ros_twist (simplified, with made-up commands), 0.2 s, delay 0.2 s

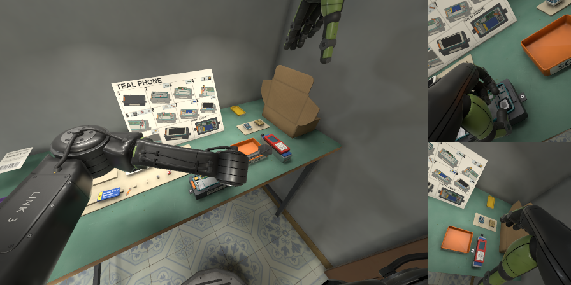R 421 -256 419, 0 0 -100, 100 0 0, 96, tips 15 -12 123, 21 106 124, 4 106 125, -13 107 122, -28 104 102. L 412 -106 47, 7 -17 -98, -97 -25 -3, 14, tips 17 -27 106, 17 -67 108, 6 -44 68, -10 -41 59, -22 -40 53. Base. Head -10 42. Camera 104 -16 484, 73 -12 -67, -17 -99 0

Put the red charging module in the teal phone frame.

right_twist: {linear: {x: 0.000, y: 0.000, z: 0.000}, angular: {x: 0.00, y: 0.00, z: 0.00}}
right_gripper: {position: 0.096}
right_thumb: {thumb_x: 0.000, thumb_y: 0.000, thumb_z: 0.000}
right_index: {index_x: 0.000, index_y: 0.000, index_z: 0.000}
right_middle: {middle_x: 0.000, middle_y: 0.000, middle_z: 0.000}
right_ring: {ring_x: 0.000, ring_y: 0.000, ring_z: 0.000}
right_little: {little_x: 0.000, little_y: 0.000, little_z: 0.000}
left_twist: {linear: {x: 0.000, y: 0.000, z: 0.000}, angular: {x: 0.00, y: 0.00, z: 0.00}}
left_gripper: {position: 0.013}
left_thumb: {thumb_x: 0.000, thumb_y: 0.000, thumb_z: 0.000}
left_index: {index_x: 0.000, index_y: 0.000, index_z: 0.000}
left_middle: {middle_x: 0.000, middle_y: 0.000, middle_z: 0.000}
left_ring: {ring_x: 0.001, ring_y: 0.001, ring_z: 0.006}
left_little: {little_x: 0.002, little_y: 0.001, little_z: 0.008}
cmd_vel: {linear: {x: 0.000, y: 0.000}, angular: {z: 0.00}}
head: {pan: 0.00, tilt: 0.00}
